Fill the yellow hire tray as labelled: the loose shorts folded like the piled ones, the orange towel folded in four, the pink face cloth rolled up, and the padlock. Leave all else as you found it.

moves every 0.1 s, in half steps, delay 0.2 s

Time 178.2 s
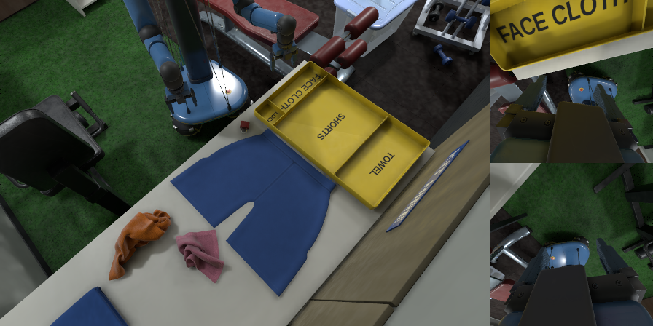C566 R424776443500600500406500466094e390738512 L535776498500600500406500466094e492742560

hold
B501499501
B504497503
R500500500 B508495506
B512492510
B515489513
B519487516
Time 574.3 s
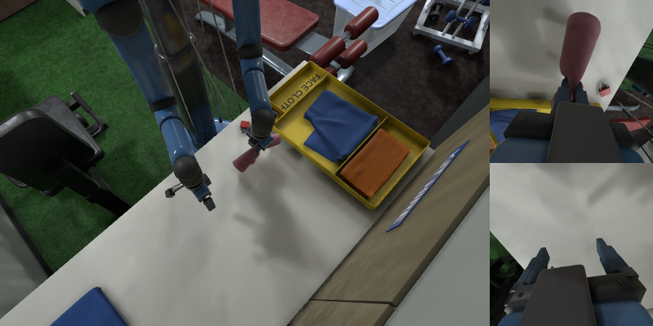C566 R455761333507599492559490420094e420720410 L505766390492599508430488571014e498716464

hold
L500500502
hold
hold
hold
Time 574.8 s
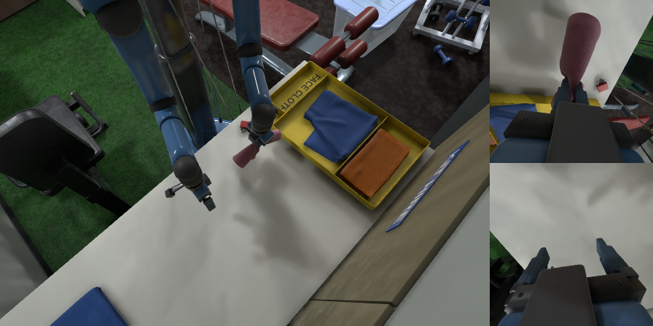C566 R455761333507599492559490420094e420720410 L505765391492599509430488571014e498717465

L500498500
hold
hold
hold
hold
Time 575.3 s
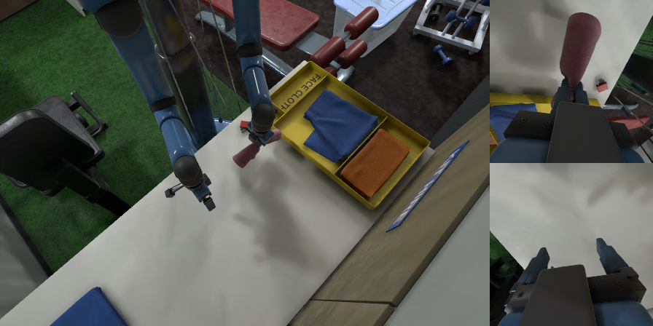C566 R455761333507599492559490420094e420720410 L505765391492599509430488571014e498717465

hold
hold
hold
hold
hold
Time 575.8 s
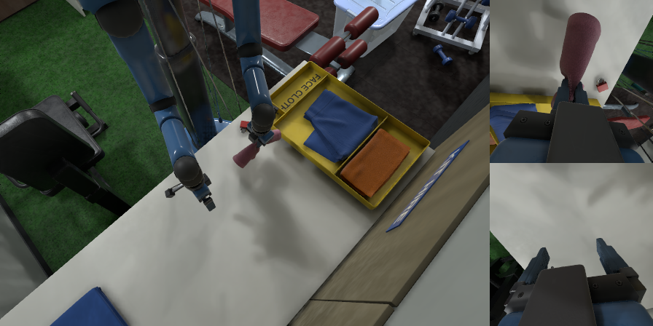C566 R455761333507599492559490420094e420720410 L505765391492599509430488571014e498717465

hold
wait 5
L501488502498500500500
L504476507497498497500
L507474512495498495500
L509478514495498495500
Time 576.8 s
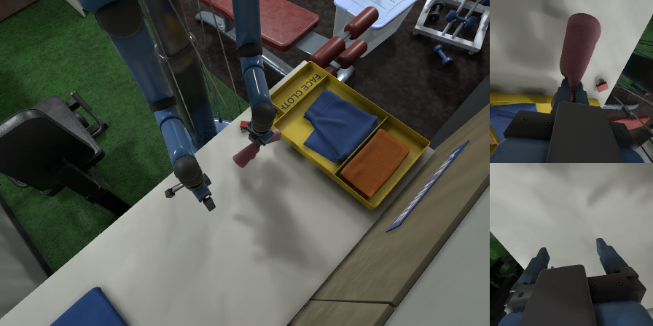C566 R455761333507599492559490420094e420720410 L505763392492599507430489571014e498717466

L510482519495498495500
L513486522495498495500
L518492527497500495500
L521494532497498497500
L527496541497498497500
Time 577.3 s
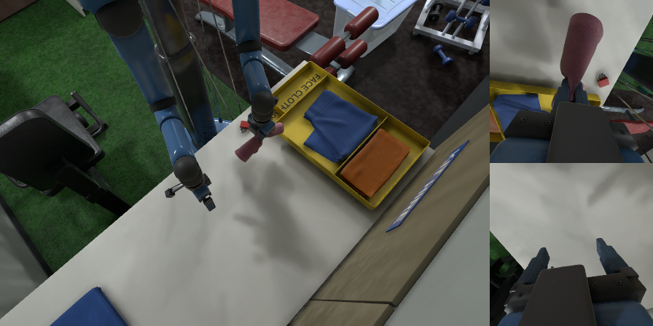C566 R455761333507599492559490420094e420720410 L509758397498600502428497570014e497718473

L535496552
L541496559499498496500
L544498564497498495500
L546498567497498497500
L545498569497498497500
